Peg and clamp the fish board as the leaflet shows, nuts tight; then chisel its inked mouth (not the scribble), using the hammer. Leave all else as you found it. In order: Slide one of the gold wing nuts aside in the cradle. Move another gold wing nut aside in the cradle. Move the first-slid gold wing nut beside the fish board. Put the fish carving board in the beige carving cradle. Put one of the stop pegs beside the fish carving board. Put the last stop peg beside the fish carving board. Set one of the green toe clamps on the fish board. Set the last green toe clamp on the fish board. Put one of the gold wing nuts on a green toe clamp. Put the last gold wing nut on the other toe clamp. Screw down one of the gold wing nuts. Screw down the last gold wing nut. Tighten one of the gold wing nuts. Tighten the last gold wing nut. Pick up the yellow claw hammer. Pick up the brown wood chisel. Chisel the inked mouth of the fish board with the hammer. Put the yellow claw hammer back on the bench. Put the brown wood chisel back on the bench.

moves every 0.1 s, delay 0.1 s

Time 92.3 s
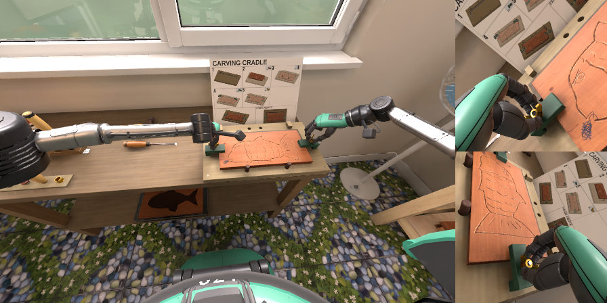C552 R590617355493600506412491547009t516535624i524559625m506560626r490541559l478540554e619554262 L487617345493600505490504401010t516467625i524443625m506443626r490459560l479459554e413548283 E494544

R500501500500516500500 L500501500500515500500r500500499
R500501500500519499500 L500500499500519500500l500500499
R500501500500519500500 L500500499500519500500t498494499i500502500m500504498
R501501500500519500500 L500501500500519500500t498495499
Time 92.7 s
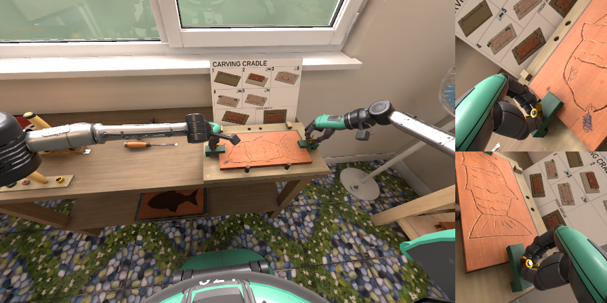C552 R589617355495600507422492562009t515535624i524558626m506560626r490541559l478540554e622552259 L487617346493600506473504404009t516467624i524442625m507443626r490459560l479459554e411546282 E494544

R501501500500520500500 L500501500500520500500i499504499m500505498r499500501l500500501
R500501500500520500500 L500501499500520500500t498494499r499500500e493491498
R500501500500519500500t503505499 L500501499500519500500t498493498l501500500
R501501500500519500500 L500501499500519500500l500500499
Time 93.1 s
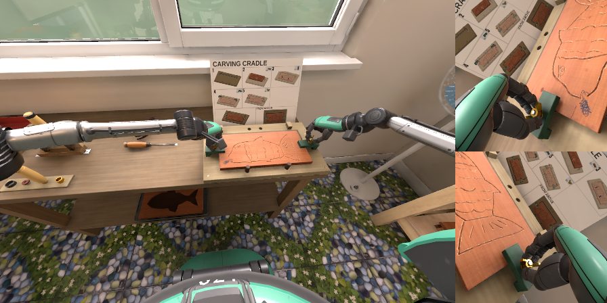C552 R589617355497600508442492581009t513535624i524558626m506560626r490541559l478540554e625547255 L487617346495600508447504415009t516467625i524442626m507443626r490459560l478459554e407543280 E494544

R501501500500519500500 L500501499499519500500m499506497
R500501500500520500500 L500501499499519500500
R500501500500518500500 L500501499500518500500
R501500500501512500500 L500501500500511500500
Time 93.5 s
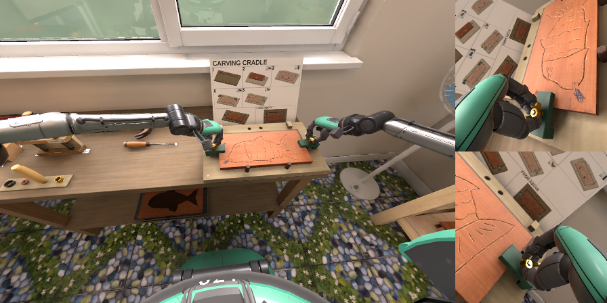C552 R589617355499600508467492594009t514535624i524558626m506560626r490541559l478540554e626545253 L487617345497600509426504433009t515466625i523442626m506443626r490459559l478459554e406539280 E494544

Rt504506499i499497499m500496498 L500501500500504500500
hold
hold
Rt501503499i500498499m500498499 Lt499497499i500502499m500503499
